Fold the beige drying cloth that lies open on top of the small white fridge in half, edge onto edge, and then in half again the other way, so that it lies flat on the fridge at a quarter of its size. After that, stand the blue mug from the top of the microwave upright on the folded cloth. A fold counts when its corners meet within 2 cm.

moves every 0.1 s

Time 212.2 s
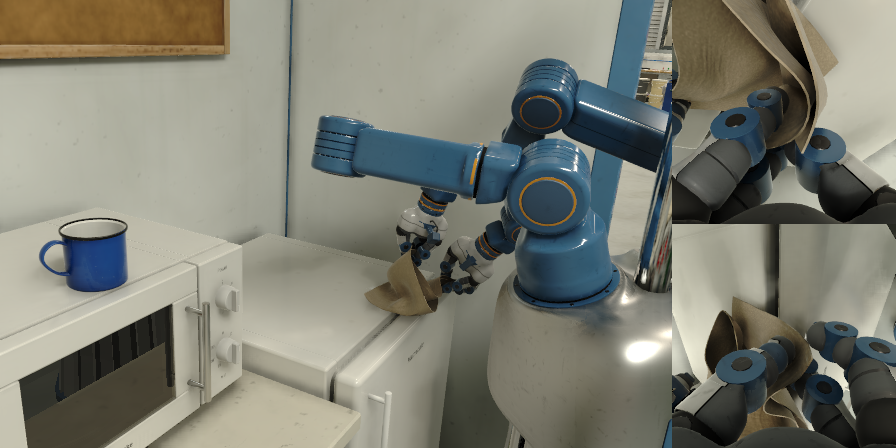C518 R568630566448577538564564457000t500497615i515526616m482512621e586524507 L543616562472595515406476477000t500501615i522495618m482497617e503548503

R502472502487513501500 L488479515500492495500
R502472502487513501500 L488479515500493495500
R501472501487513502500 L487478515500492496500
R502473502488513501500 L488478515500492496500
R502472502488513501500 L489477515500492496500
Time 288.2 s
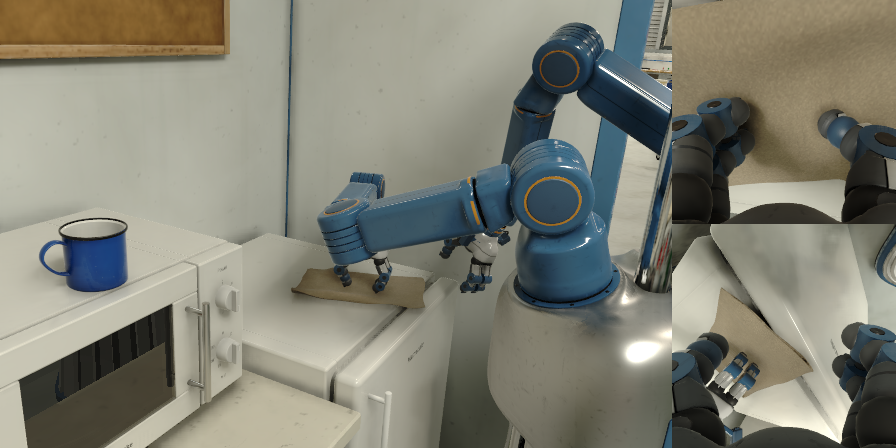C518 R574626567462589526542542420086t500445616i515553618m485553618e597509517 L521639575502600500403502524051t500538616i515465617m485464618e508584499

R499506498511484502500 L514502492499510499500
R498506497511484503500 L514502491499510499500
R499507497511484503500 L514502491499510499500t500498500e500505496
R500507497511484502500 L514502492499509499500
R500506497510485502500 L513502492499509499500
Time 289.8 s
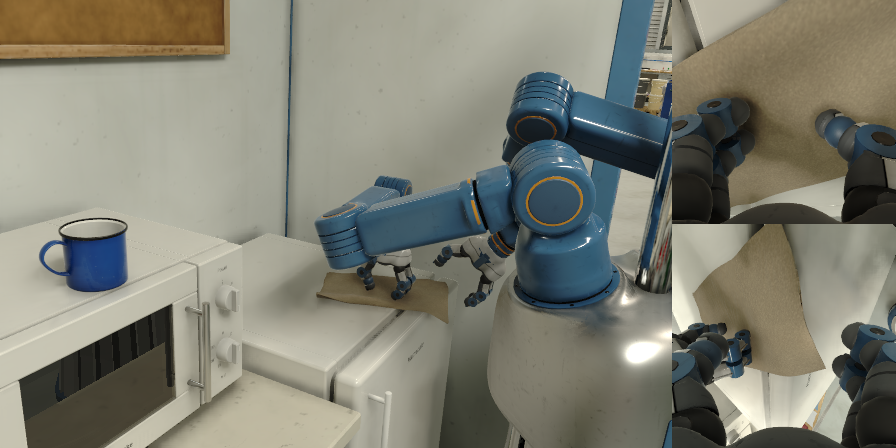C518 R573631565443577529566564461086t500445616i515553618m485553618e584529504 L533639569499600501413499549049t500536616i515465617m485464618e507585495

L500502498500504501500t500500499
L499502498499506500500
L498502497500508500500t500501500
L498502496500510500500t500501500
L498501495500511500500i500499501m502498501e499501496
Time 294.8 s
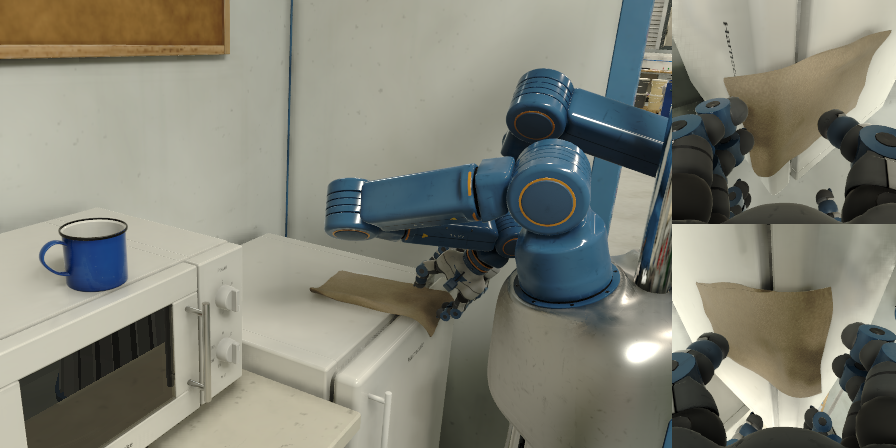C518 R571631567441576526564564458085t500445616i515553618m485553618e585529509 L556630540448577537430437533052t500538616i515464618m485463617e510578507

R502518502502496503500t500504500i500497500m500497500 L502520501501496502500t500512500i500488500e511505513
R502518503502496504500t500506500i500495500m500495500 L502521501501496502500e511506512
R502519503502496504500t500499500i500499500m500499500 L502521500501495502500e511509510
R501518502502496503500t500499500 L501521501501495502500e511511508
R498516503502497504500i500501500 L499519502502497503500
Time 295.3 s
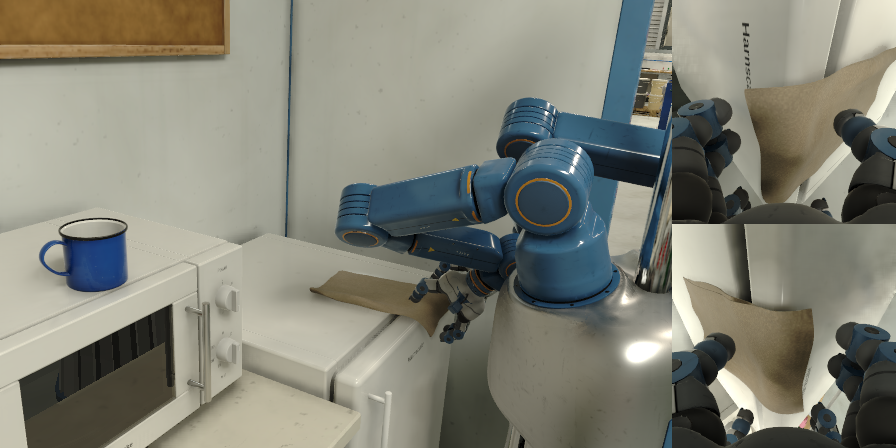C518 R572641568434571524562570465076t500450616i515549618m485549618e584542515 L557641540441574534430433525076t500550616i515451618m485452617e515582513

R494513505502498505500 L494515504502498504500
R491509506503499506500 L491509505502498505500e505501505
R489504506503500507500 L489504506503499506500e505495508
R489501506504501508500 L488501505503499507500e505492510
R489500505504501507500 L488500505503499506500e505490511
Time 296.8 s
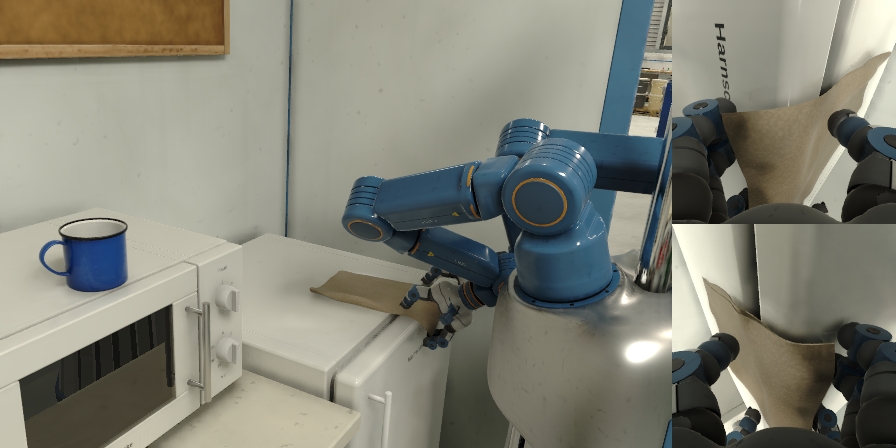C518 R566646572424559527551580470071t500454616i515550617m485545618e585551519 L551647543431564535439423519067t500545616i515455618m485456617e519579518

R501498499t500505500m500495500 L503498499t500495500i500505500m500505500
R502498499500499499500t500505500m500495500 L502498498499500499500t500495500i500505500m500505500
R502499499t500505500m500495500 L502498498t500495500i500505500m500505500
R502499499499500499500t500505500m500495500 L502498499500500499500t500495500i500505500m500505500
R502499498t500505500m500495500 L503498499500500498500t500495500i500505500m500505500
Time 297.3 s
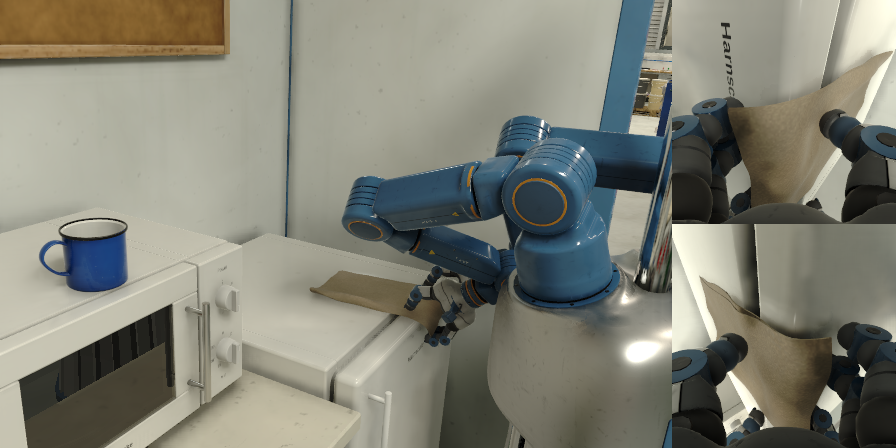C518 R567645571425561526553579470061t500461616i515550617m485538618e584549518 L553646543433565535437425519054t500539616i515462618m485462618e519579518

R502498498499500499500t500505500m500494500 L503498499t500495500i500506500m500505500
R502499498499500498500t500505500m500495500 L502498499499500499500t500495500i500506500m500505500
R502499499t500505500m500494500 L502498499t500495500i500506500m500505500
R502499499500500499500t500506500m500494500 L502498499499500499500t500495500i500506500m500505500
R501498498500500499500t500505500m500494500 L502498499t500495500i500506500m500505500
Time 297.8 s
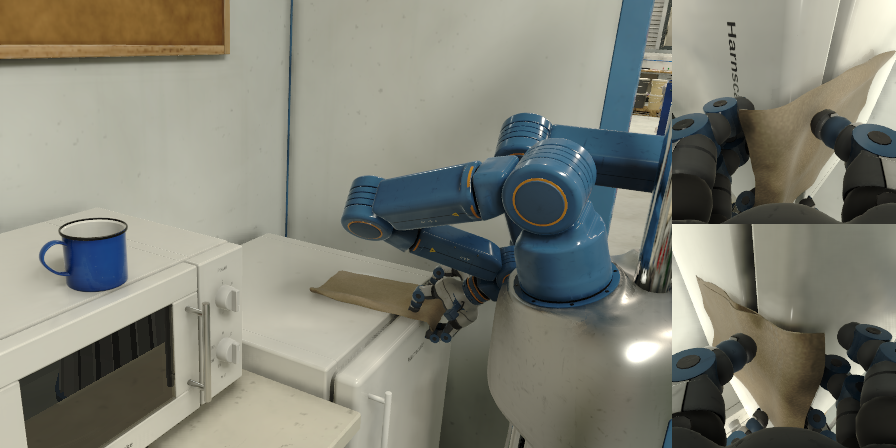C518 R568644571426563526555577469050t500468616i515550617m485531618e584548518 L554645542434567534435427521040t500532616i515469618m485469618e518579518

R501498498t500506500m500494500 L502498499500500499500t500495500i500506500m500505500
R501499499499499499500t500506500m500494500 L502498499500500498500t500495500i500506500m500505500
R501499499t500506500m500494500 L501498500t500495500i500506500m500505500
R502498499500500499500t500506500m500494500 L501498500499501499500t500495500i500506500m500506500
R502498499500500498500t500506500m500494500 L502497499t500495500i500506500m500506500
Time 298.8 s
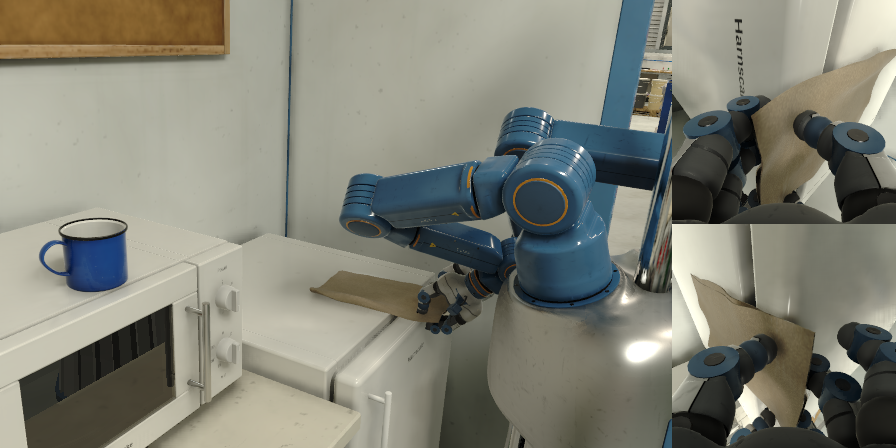C518 R570643570429566524559575468026t500484616i515550617m485515618e584545517 L556642542438571533432430522012t500518616i515484618m485482618e517578517

R502499498t500506500m500492502 L502499499t500495500i500507502m500506500
R501500499t500506499m500492500 Lt500495500i500508501m500507503
Rt500506500 L501500499t500495500i500508499m500507502
Rt500506499m500493497 Lt500495500m500508500
Rt500501499 Lt500494500i500505498
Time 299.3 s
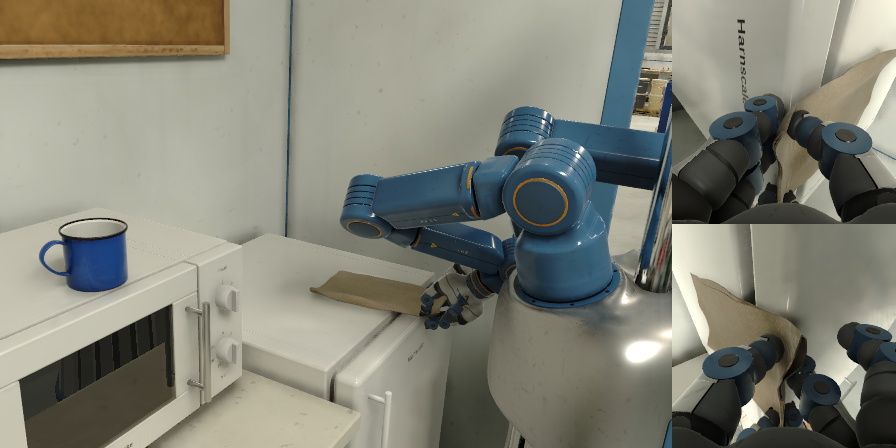C518 R570643569429566524559574468019t500489618i515550617m485510621e584545516 L556642541438571533432430522001t500513617i515491620m485488621e517578517

Rt500504497i500498500m500497499 Lt500494499m500506497
Rt500508495i500495500m500494497 L500500500t500499499
Rt500512493i500492500m500492496
Rt500512493i500492500m500490495 Lm500501500
Rt500511493 Lt500495498i499501500m500502500
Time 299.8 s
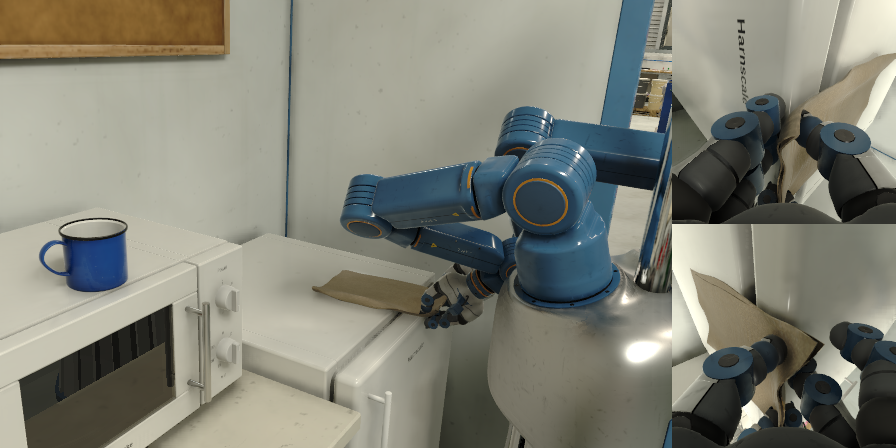C518 R570642569429566524559575468014t500491616i515544618m485510621e584545516 L556642541438571533432430522000t500513617i516492620m485490620e517578517

Rt500511494 Lt500491495i499504498m500505497
Ri500497499m500489494 Lt500488493i499506497m500509495
Rt500511494 Lt500488493i499508496m500509495
Rt500511494m500488494
R501503500499500499500i500499500
Rt500511493i500499500
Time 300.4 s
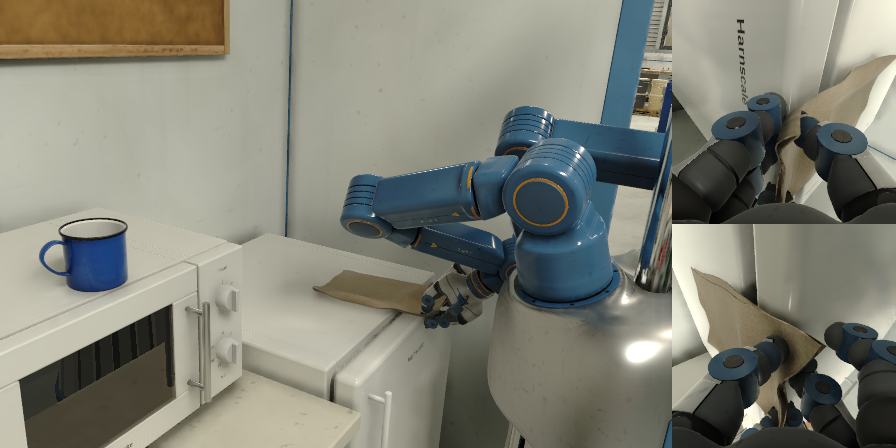C518 R570642569429566524559575468010t500493616i515539617m484511621e584545516 L556642541438571533432430522000t500511617i517493619m485490620e517578517

Rm500486493
Rt500512493i500498500 Lt500489493
R504500498498500497500t500513492m501485492 L503498498499500498500t500488492i498508496m500510495
R508496496497500493500i500498500 L507494496498501495500
R510493495496500491500t500513492i500498500m501485492 L510491495497501494500
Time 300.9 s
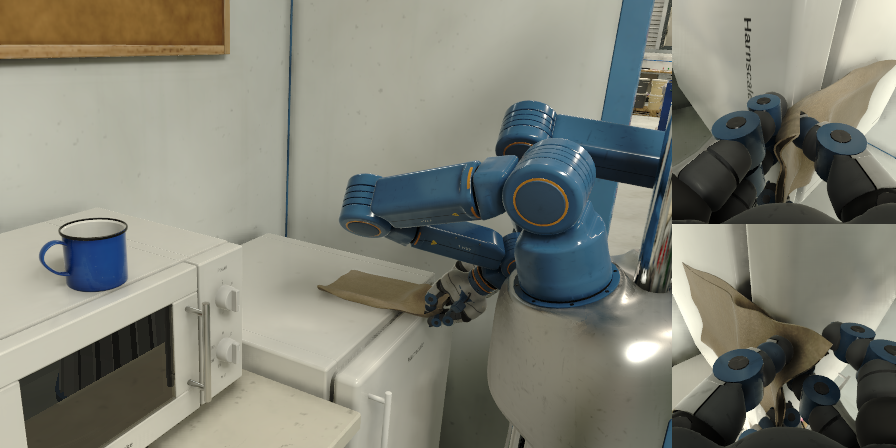C518 R572641568433571522564569467005t500496615i515538617m482510620e584542516 L558641541441574532429434524000t500510616i517493619m485490620e517578517

R509489495496500490500 L510490494496501493500
R504484498496500491500 L505485497497501493500
R497478501496500492500i500498500 L497478501497501494500
R492474504496500493500m505486492 L491475504497501494500
R487473506497500494500 L488474505497501494500
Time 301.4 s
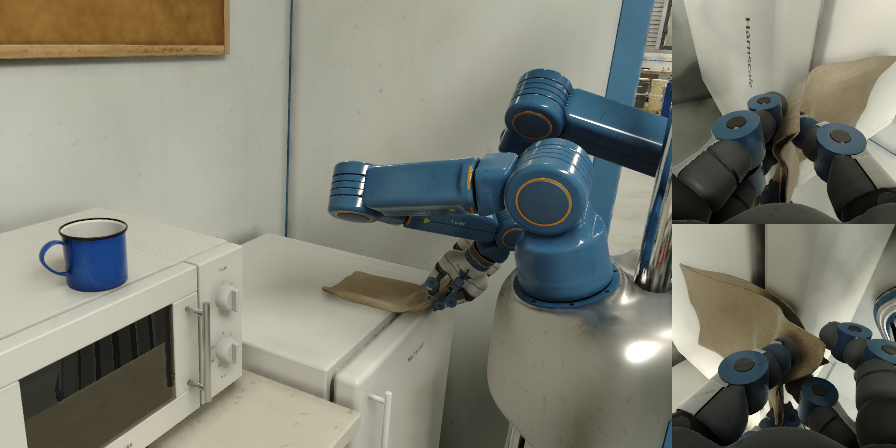C518 R571630569445582516573556462000t500500613i515535617m479508619e586529511 L558630541452583529422445529000t500510616i518494619m485490620e511570512

R485474508497500494500 L486474506497501494500
R483474508497499493500 L484475508497501494500
R480476510497500494500 L480477510497501494500
R477478512497500495500e504491498 L476479512498501495500
R475481513497500495500 L474481513498501495500
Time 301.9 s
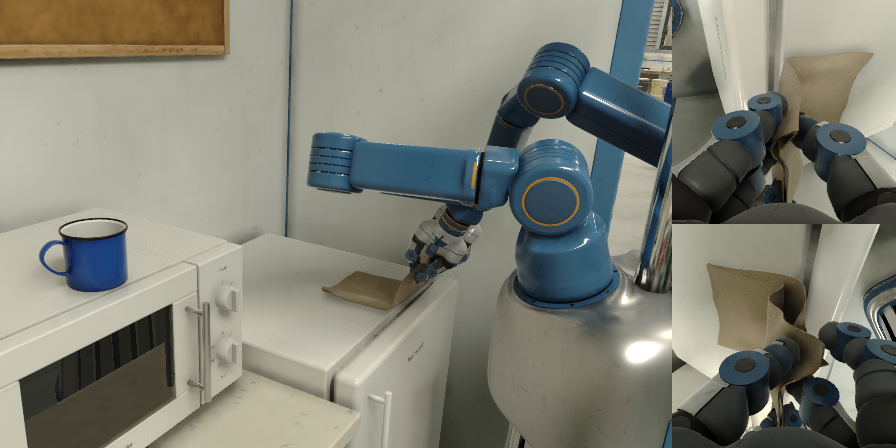C518 R560617574455589512579546460000t500501613i515535617m478508619e590518510 L547617546462589525417455533000t500509616i518494619m485490620e501555498

R474483513498500495500 L474483513498501495500
R474486513498500496500 L474486513498501496500
R475490512498500497500 L474491513498501496500
R475495513498501497500 L475495512499501497500
R476498512499501497500 L475499511499501497500e496498484
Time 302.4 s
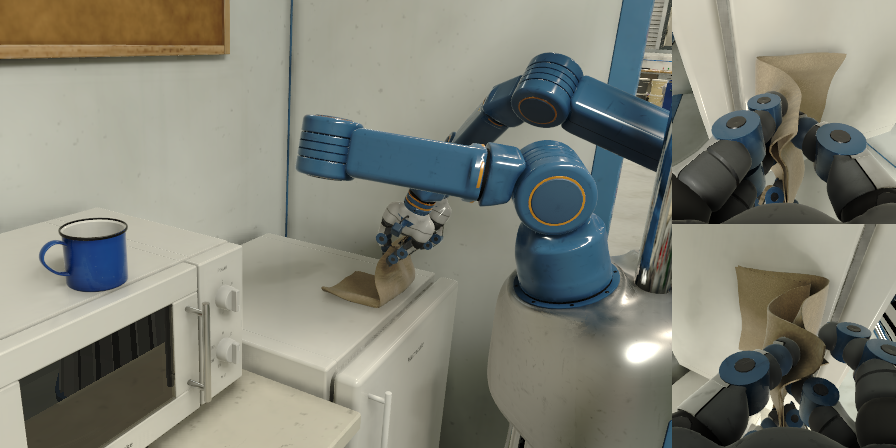C518 R547612580461592509582539459000t500501613i515535617m478508619e588522512 L534612552469592523415462536000t500509616i518494619m485490620e498546485

R479500510499500498500 L478500510e498502490
R482501508499500498500 L482501508499500498500
R489501506 L489501506
L496500502
hold
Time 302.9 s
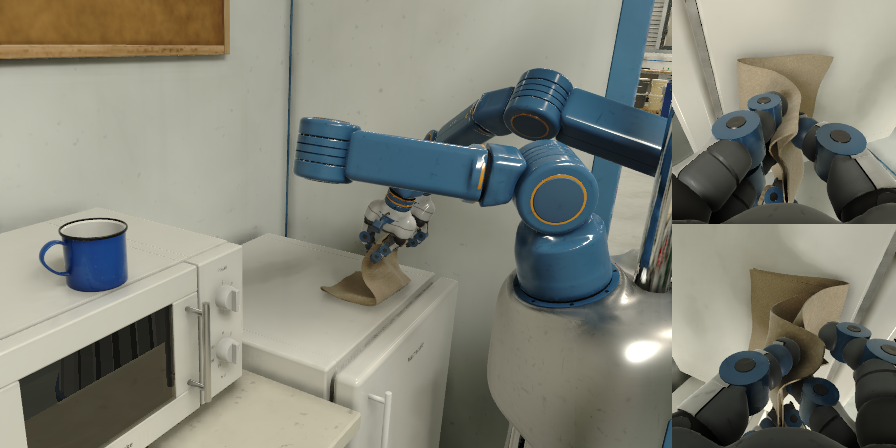C518 R539612583465593508584535458000t500501613i515535617m478508619e587529515 L526612555472593522414465537000t500509616i518494619m485490620e497546482

hold
hold
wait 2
R493501504500501500500 L492501505500501500500
R485502509500502500500 L483503510500502500500
R481504512500502500500 L478505512500502500500
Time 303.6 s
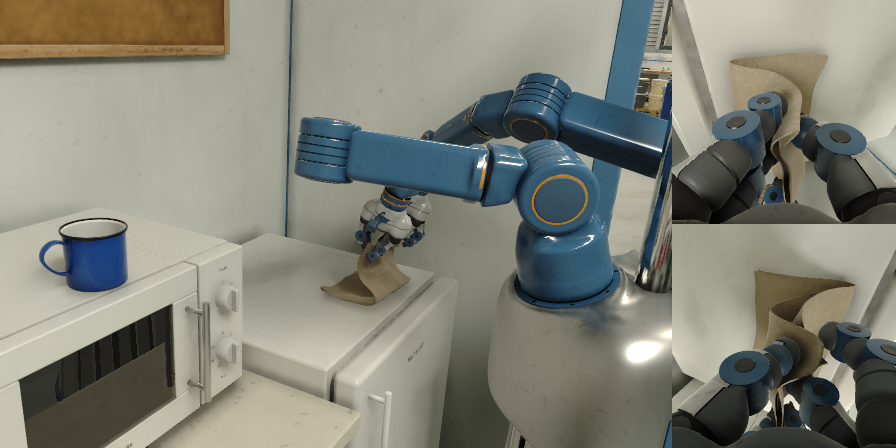C518 R537613584464593508583536457000t500501613i515535617m478508619e587531517 L523613557472593522414465537000t500509616i518494619m485490620e497546481

R481506511500503500500 L479507512500502500500
R485510509 L482510510500502500500
R487513507500502501500 L485513508500502500500e499511499
R489515506 L488515507501502500500e499514498
R491516505500502500500 L490517505501502500500
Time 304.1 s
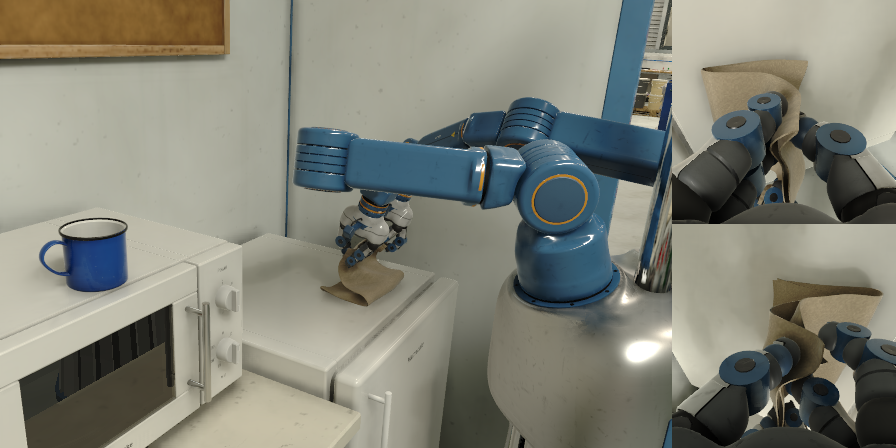C518 R527619590465593510581536454000t500501613i515535617m478508619e587543523 L512619563473593524416465541000t500509616i518494619m485490620e497550481

R494517504 L492517504
R496515503500501501500 L494516503500501501500
R498515502500501501500 L497516502
R499513501500501500500 L498514501500501500500
R499508500500501500500 L499508500
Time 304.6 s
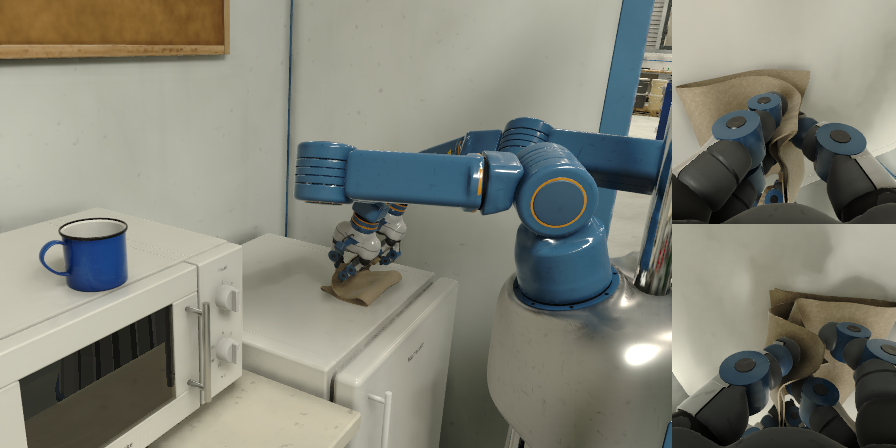C518 R525628591465593510580535452000t500501613i515535617m478508619e588551527 L509628564473593524417465543000t500509616i518494619m485490620e497556482

hold
hold
hold
hold
hold
R500499500
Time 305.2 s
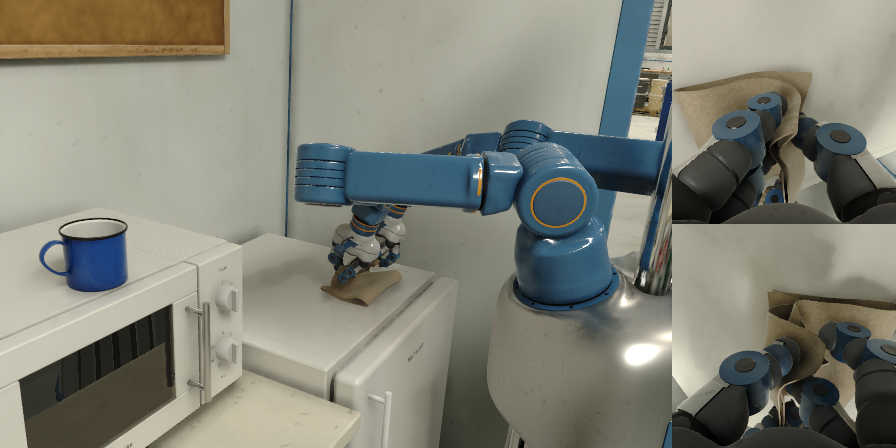C518 R525628591465593510580536451000t500501613i515535617m478508619e588552527 L509629564473593524417465543000t500509616i518494619m485490620e497556482

hold
R501499500
hold
R500499500
hold
hold
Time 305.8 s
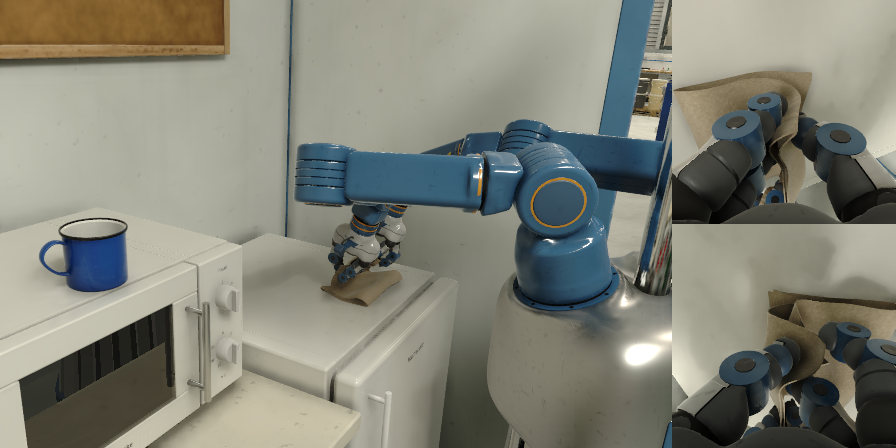C518 R525628591465593510580536451000t500501613i515535617m478508619e588552527 L509629564473593524417465543000t500509616i518494619m485490620e497556482

R504489498500500499500 L504489497
R508479495 L508477494499500499500
R512473491499500499500 L512472491499501498500
R516474489498500498500 L516474489499501497500e499488493
R519476488498499497500 L519476488498500497500
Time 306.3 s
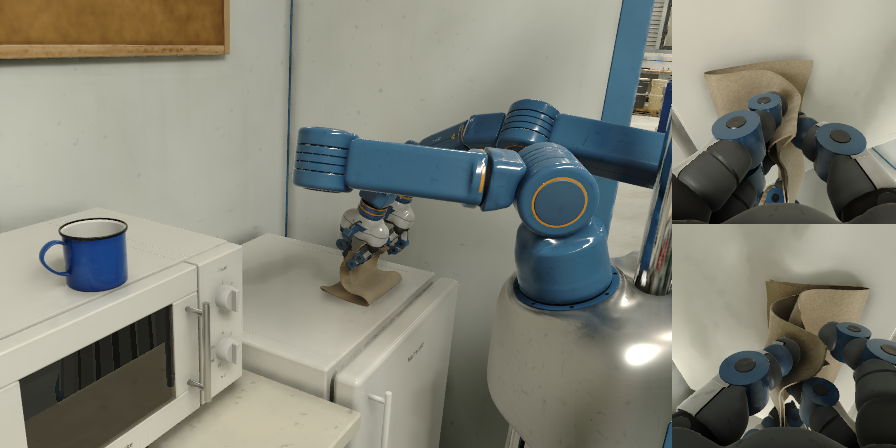C518 R530618588467594509580533451000t500501613i515535617m478508619e587540521 L515618561476594523416468544000t500509616i518494619m485490620e496549480

R522478487498499497500 L521478486498500497500
R524482485499500497500 L523482485
R524487485499500498500 L524487485499500499500
R522495486e499485484 L522495487
R520502488 L520502489e500502503
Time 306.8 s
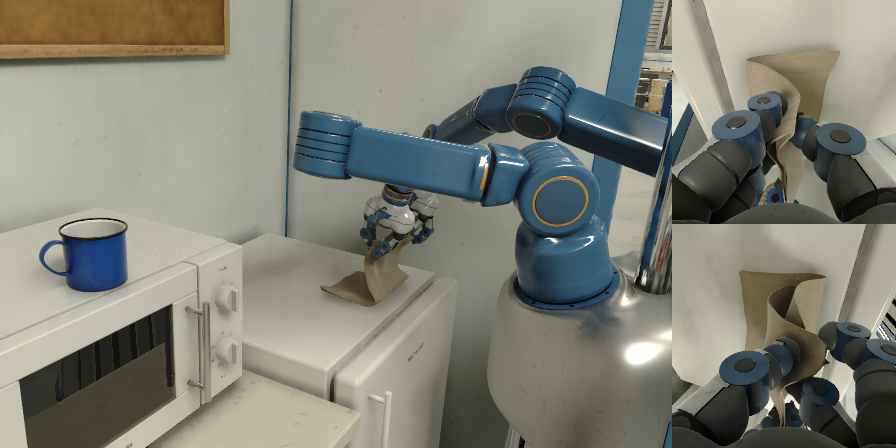C518 R543610581470595507582530451000t500501613i515535617m478508619e587527512 L527610554479595521415471545000t500509616i518494619m485490620e497543479

R519505489 L519505489e499506502
R516505489 L517505489e500506503
R510505494 L510504493
R501504499 L501503499
R492502505 L492503505
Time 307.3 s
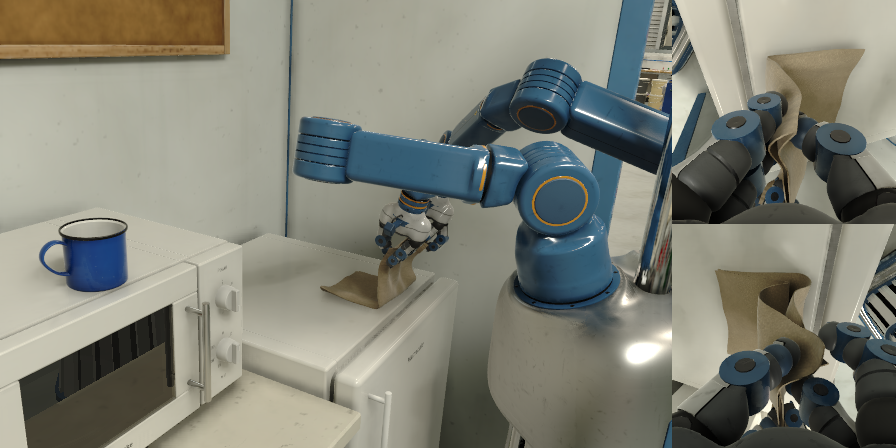C518 R549612577470595507582529451000t500501613i515535617m478508619e587524508 L534612550479595521415471545000t500509616i518494619m485490620e497546480

R486502509 L486503508
R484504510 L483505509
R484508510 L484507509
R486512509 L486511509
R487514509 L486514508
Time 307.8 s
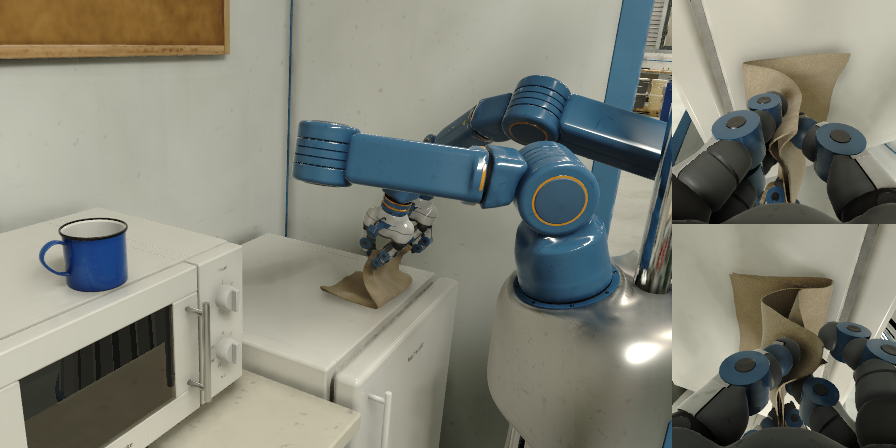C518 R541616582471595507582529451000t500501613i515535617m478508619e586532514 L526616555479596521415472545000t500509616i518494619m485490620e496547480

R487514508501500501500 L486515508501500501500
R487514508 L487514507e500512501
R488513507 L489513506e500513502
R490512506501500501500 L490512506
R495507504 L494507504
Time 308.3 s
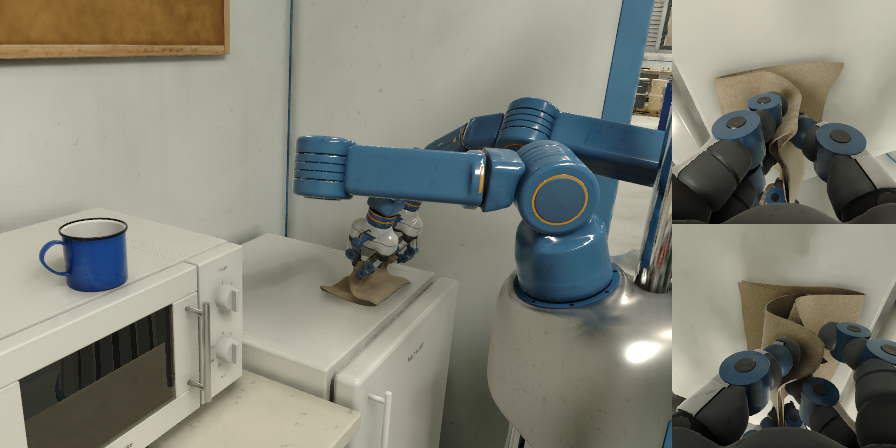C518 R534624586470595508582530451000t500501613i515535617m478508619e586542520 L519624559479595522415471545000t500509616i518494619m485490620e496553480

L498501501500500501500
L501499499
hold
L500500499
R499500500 L499501500
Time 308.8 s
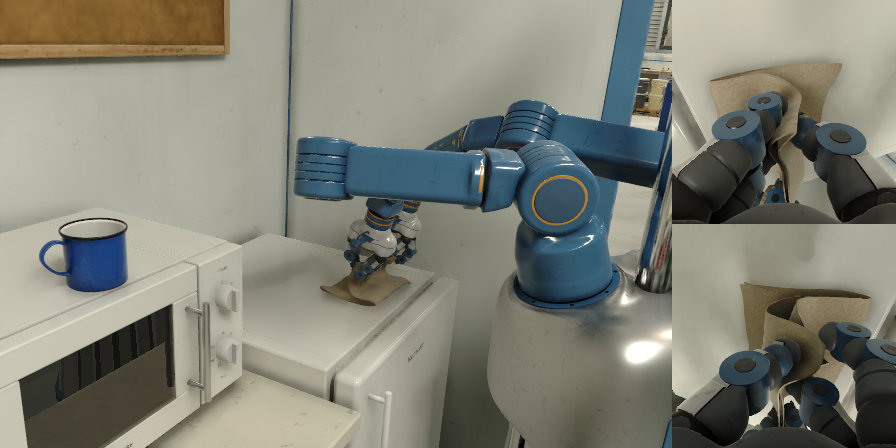C518 R534624586469595508582531451000t500501613i515535617m478508619e586542520 L518625559478595522416470545000t500509616i518494619m485490620e496553481

R496504502500501501500 L496504502501500500500
R493509504 L493508504501500501500
R491511506500500501500 L491511505
R491511506501500501500 L491511505501500501500
R492511506501500501500 L491511505
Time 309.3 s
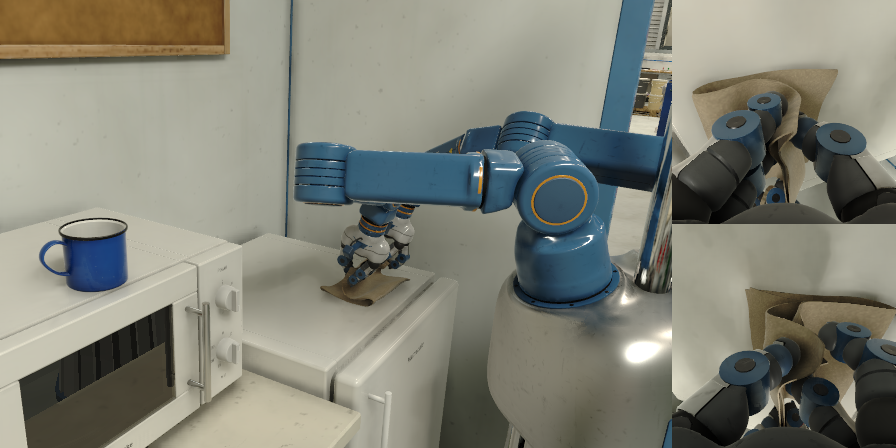C518 R530629588468594509581532451000t500501613i515535617m478508619e587548524 L514629561477595523416469544000t500509616i518494619m485490620e497556481

R491510505501500501500 L491510505501500501500
R492510505501500501500 L492510505
R493509505 L493509504500500501500
R496504503500500501500 L496505502
hold
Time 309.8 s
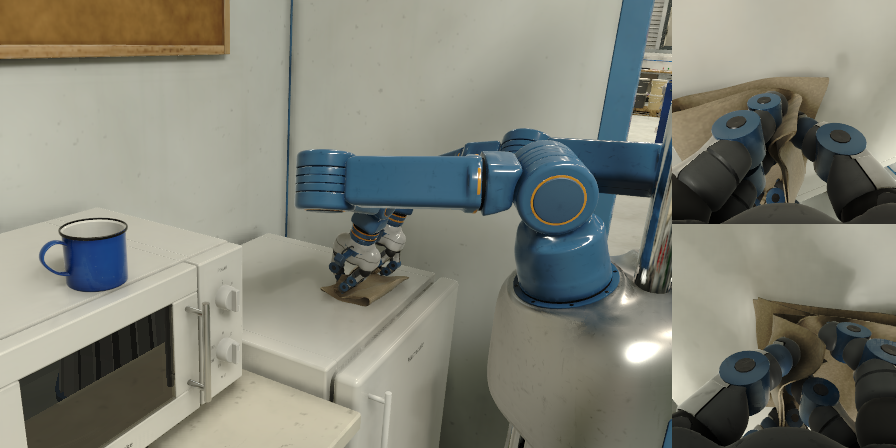C518 R526634591467594510581533451000t500501613i515535617m478508619e589556529 L510634564475594523416467544000t500509616i518494619m485490620e497559483

R500499500
hold
R500500500
Ri500496501
hold
Ri500496501
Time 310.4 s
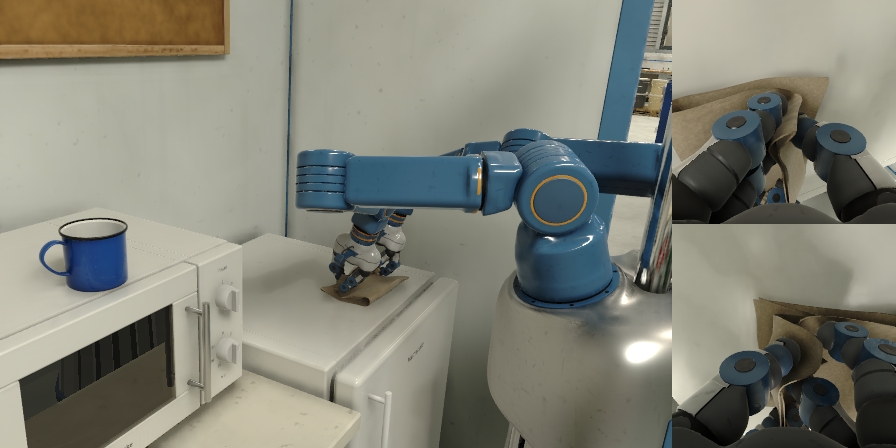C518 R526634591467594509581534451000t500501613i515533617m478508619e589556529 L510634564475594523416467544000t500509616i518494619m485490620e497559483

Ri500496501
Ri500496501
Ri500496501
Ri500496501
Ri500496501
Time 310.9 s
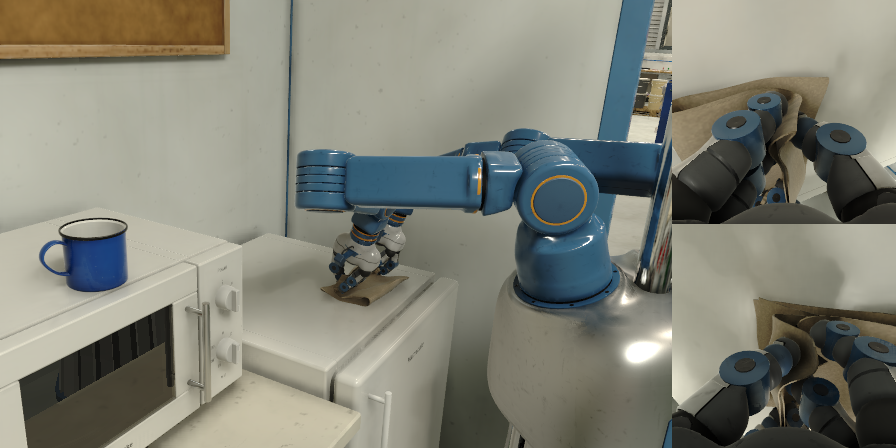C518 R526634591467594509581534451000t500501613i515529619m478508619e589556529 L510634564475594523416467544000t500509616i518494619m485490620e497559483

Ri500496500
Ri500496500
Ri500496500
Ri500496500
Ri500496500
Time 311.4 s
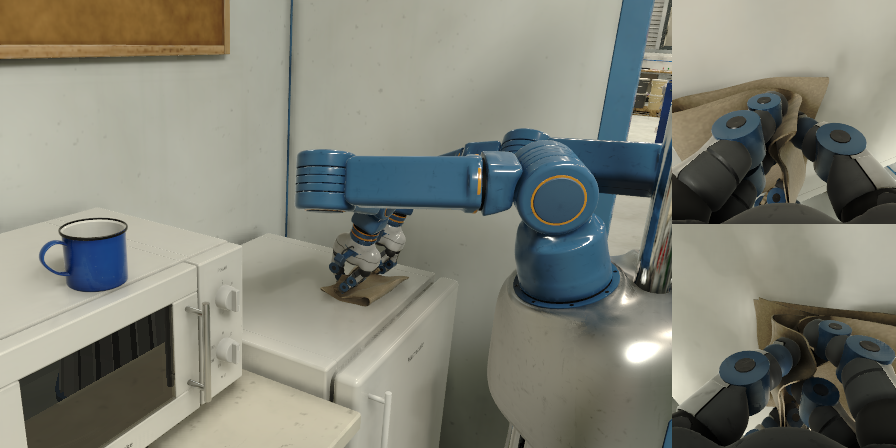C518 R526634591467594509581534451000t500501613i515524619m478508619e589556529 L510634564475594523416467544000t500509616i518494619m485490620e497559483

Ri500496500
Ri500496500
Ri500496500
Ri500496500
Ri500496500
Rt500506496i500496500
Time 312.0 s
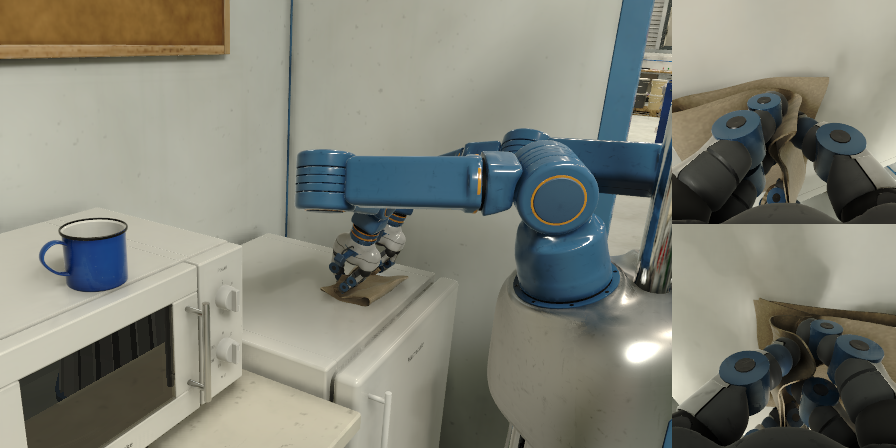C518 R526634591467594509581534451000t500501613i515519620m478508619e589556529 L510634564475594523416467544000t500509616i518494619m485490620e497559483

Ri500496499
R501493500i500496499 L500493500
R501482499i500496499 L501482499e499490498
R502472498 L501473498500500499500e499486497
R502468498499500499500i500496499 L501468498e498483495
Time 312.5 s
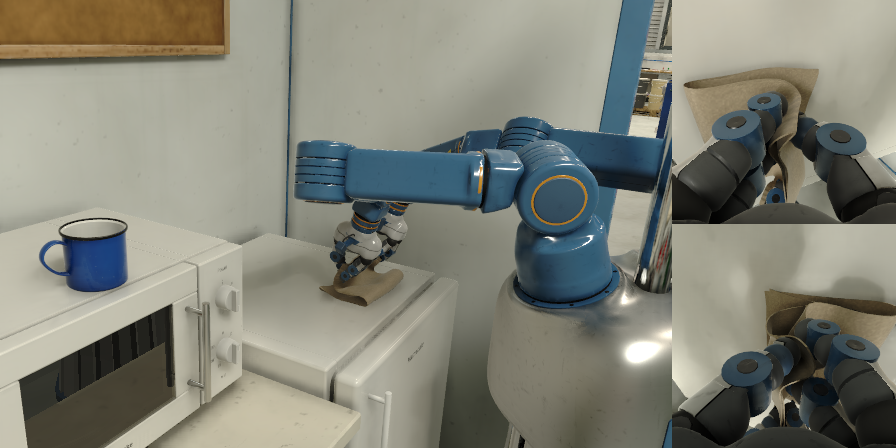C518 R526625590467594509581534451000t500501613i515517621m478508619e588550527 L511626563476594523416468544000t500509616i518494619m485490620e497555482

R503465498i500496499 L502465499499500499500
R503462498499500499500 L503461498
R504458498i500496499 L504458498500500499500
R504457498500500498500 L503457497500500499500e502475495
R502458499500500499500 L501459499e502478495
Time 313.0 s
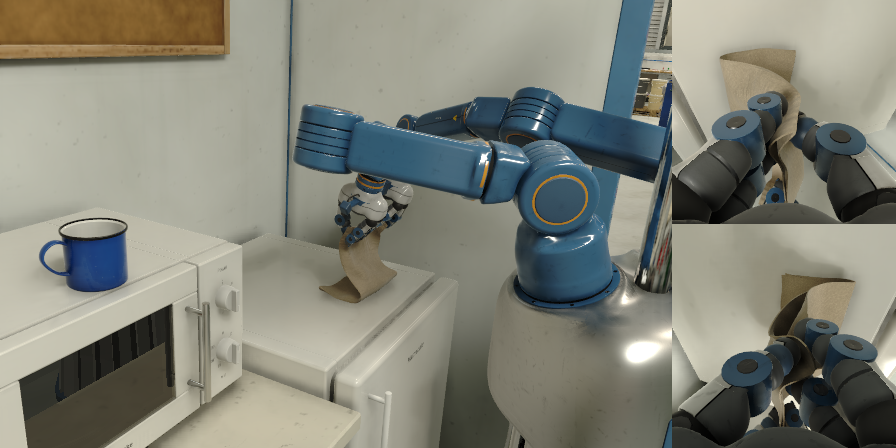C518 R528603589469595509581531451000t500501613i515517621m478508619e588537523 L512604562477595523416469544000t500509616i518494619m485490620e497541479

R498462500i500496499 L498462501e503480497
R496465503501500501500 L495465503500500501500e503481497
R494468504501500502500 L494468504501500502500e504482499
R493469504501500502500 L493469504501500502500e504484499
R494470505501500502500i500496499 L492470504501500502500e504486500
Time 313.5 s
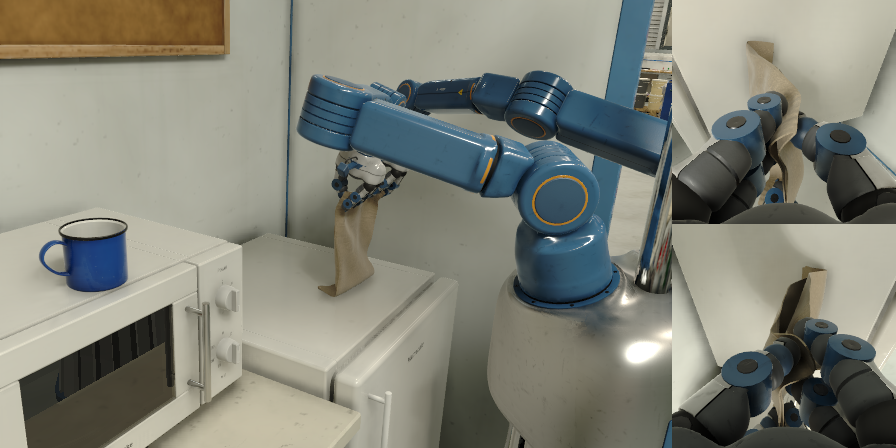C518 R525585591466594510580534451000t500501613i516517621m478507619e590530524 L509585564475594523416467544000t500509616i518494619m485490620e499531478

R494472504501500502500 L493473504501500502500e504486500
R494476503501501502500 L494477503501499502500e503489499
R496484502 L496484502
R499493501
L500498500
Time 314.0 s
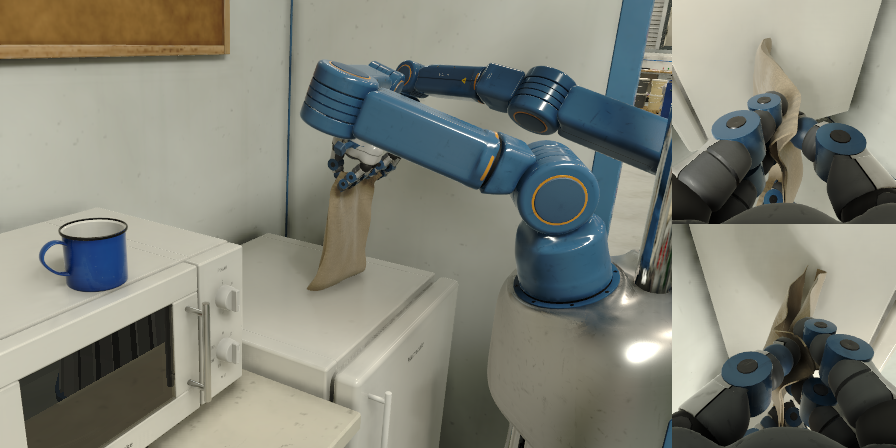C518 R523576592464593511579536451000t500501613i516516622m478507619e592528527 L507577566473593524417465543000t500509616i518494619m485490620e500526478

R500500500
hold
hold
hold
hold
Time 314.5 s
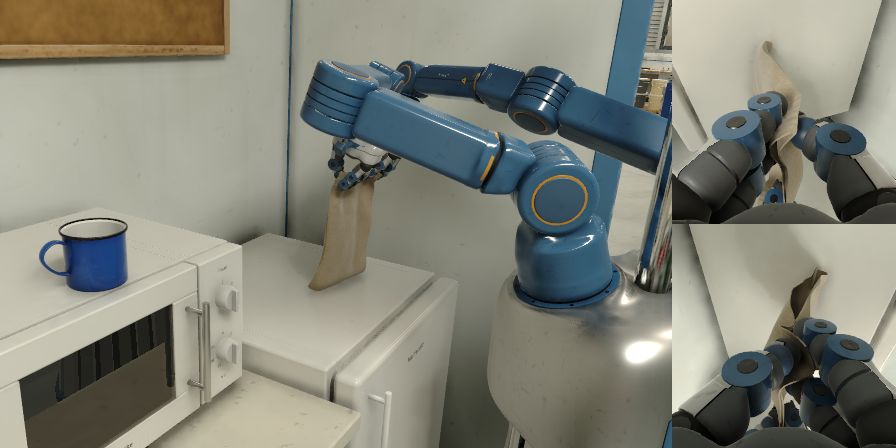C518 R523576592464593511579536451000t500501613i516516622m478507619e592528527 L507577566473593524417465543000t500509616i518494619m485490620e500526478

hold
hold
hold
hold
hold
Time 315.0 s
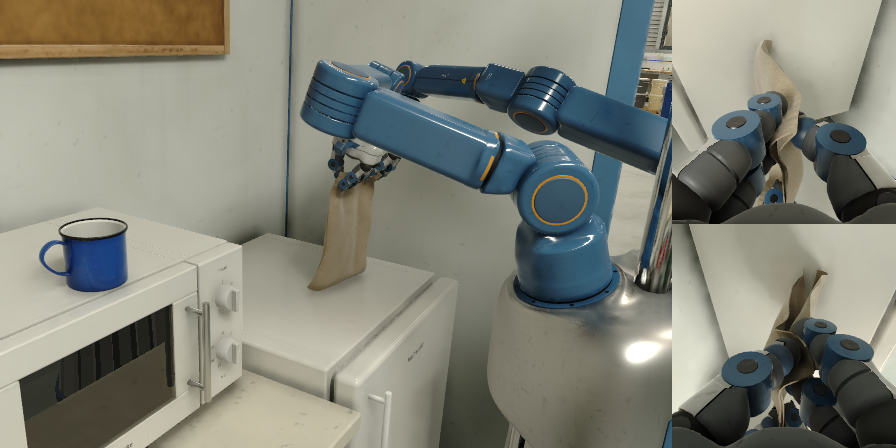C518 R523576592464593511579536451000t500501613i516516622m478507619e592528527 L507577566473593524417465543000t500509616i518494619m485490620e500526478

hold
hold
hold
hold
hold
hold
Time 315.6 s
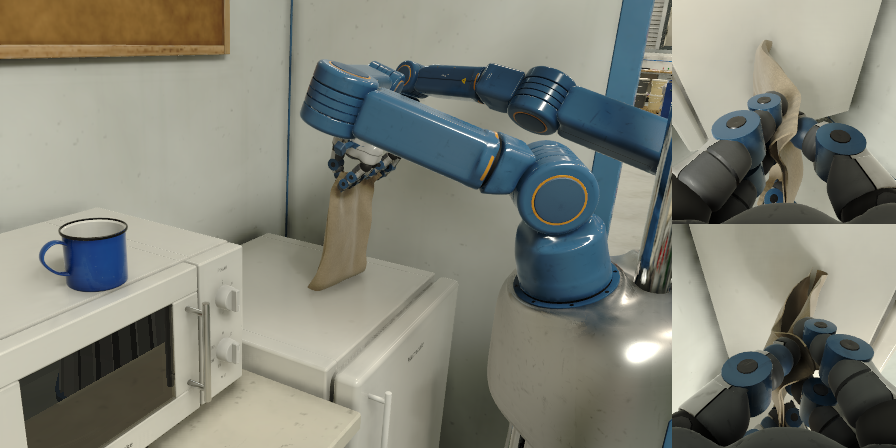C518 R523576592464593511579536451000t500501613i516516622m478507619e592528527 L507577566473593524417465543000t500509616i518494619m485490620e500526478

hold
hold
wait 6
R504504497 L503504497500501500500
R508508494499500499500 L507508495500501499500
R509510492499501498500 L508511493500501498500
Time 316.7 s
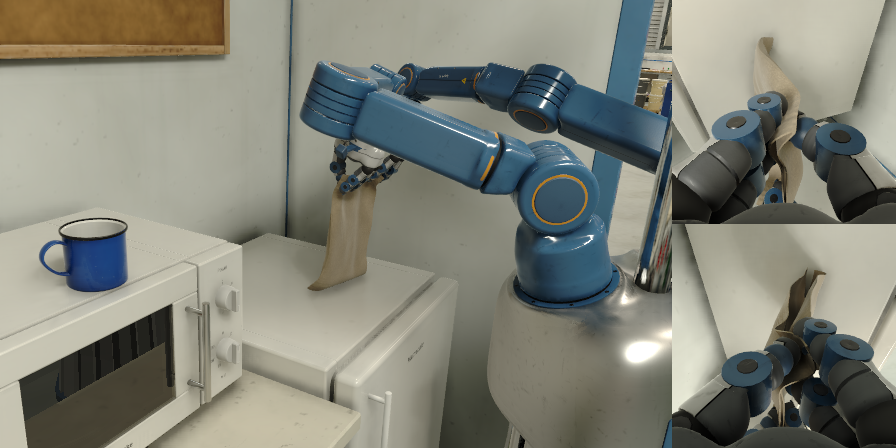C518 R524578592464593511579536451000t500501613i516516622m478507619e591527525 L508578565473593524417465544000t500509616i518494619m485490620e500527477

R510512492 L509512493499502498500
R512516491499502498500 L510515491499502499500
R514519488499502498500 L512519489499503499500
R516521486499503498500 L513522488499503498500e496512495
R516522486499503498500 L513523487498503498500e496514497
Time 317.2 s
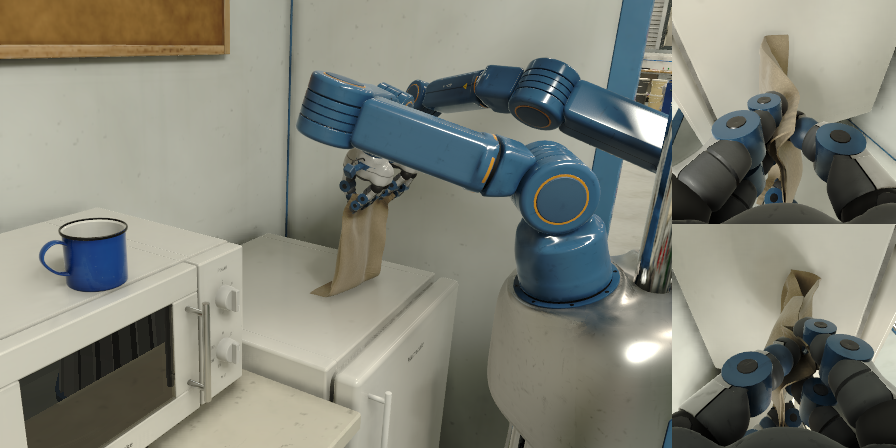C518 R532588586468594510579532447000t500501613i516516622m478507619e589524515 L515588560478595524418469548000t500509616i518494619m485490620e499531475

R516523487498503498500 L513523488499503498500
R516522487498503498500 L513522488499503498500
R515521487499502498500e495502485 L513521488499503498500
R514520487499502499500 L512520488499502499500
R513519488499502499500 L511519489499502499500
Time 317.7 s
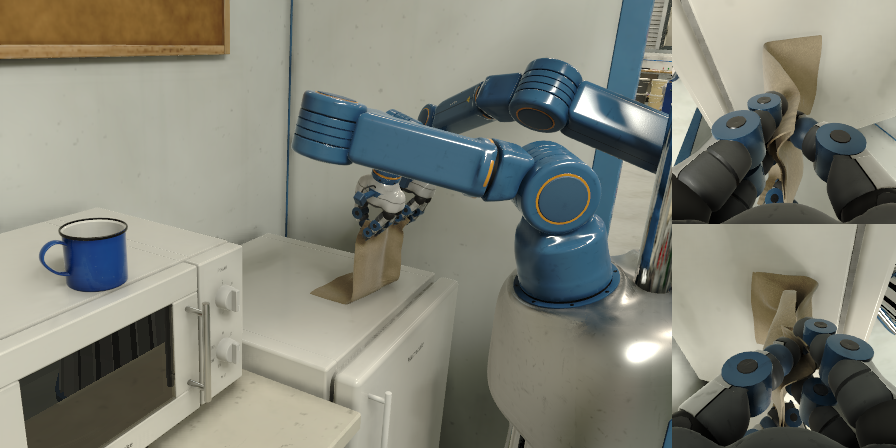C518 R539599580471595510577529443000t500501613i516516622m478507619e586524507 L521599554482596523420472553000t500509616i518494619m484490620e497536473

R513519489499502498500 L511518490499502499500
R512518489 L511518490499502499500e498513499
R512518489499502499500 L511518490499502499500
R511516490i499496499 L509515491499502499500
R509512492500501499500 L507512493500502499500
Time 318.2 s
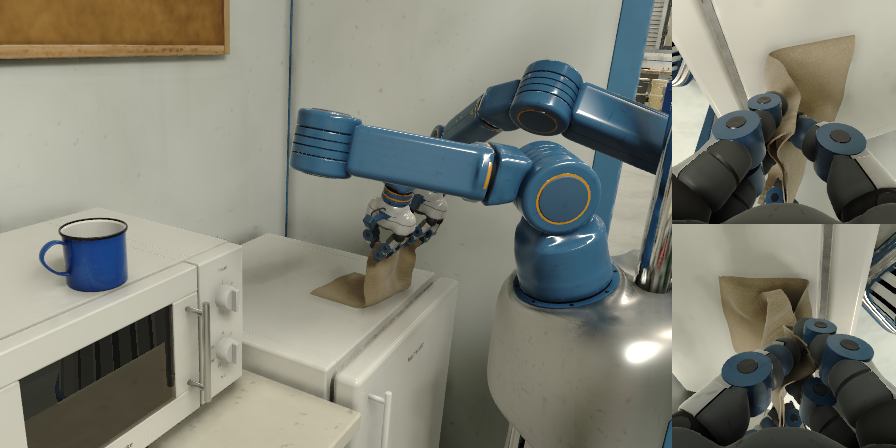C518 R546609574474596509576526440000t500501613i516516622m478507619e585524503 L527609549484596522421474556000t500509616i518494619m484490620e496542473

R505506496 L505507496500501499500
hold
hold
hold
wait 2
R500498500 L499498500
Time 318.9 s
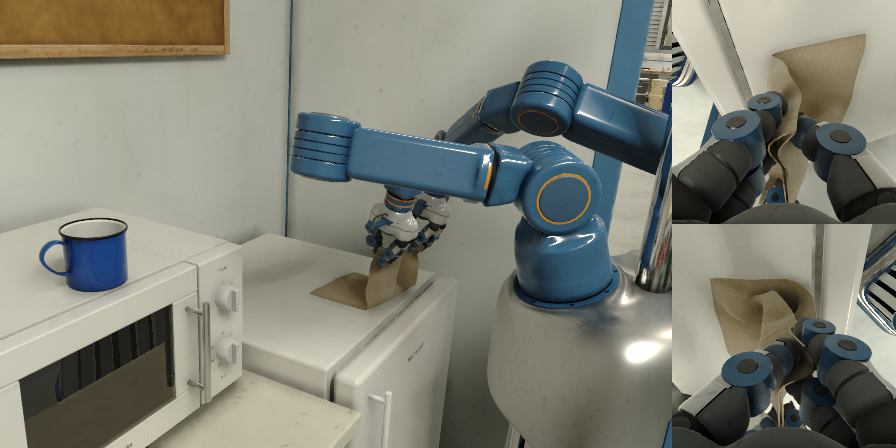C518 R548611572475596509576526440000t500501613i516516622m478507619e585525502 L529612548486597522422475557000t500509616i518494619m484490620e496543472

R498491502 L498491501500499500500
R495483504500499501500 L496483503501498501500
R493478505500498501500 L495478504501498501500e502489499
R492477506501498501500 L494477504500498501500e502488499
R492479507501498501500 L493479505500498501500e502489500
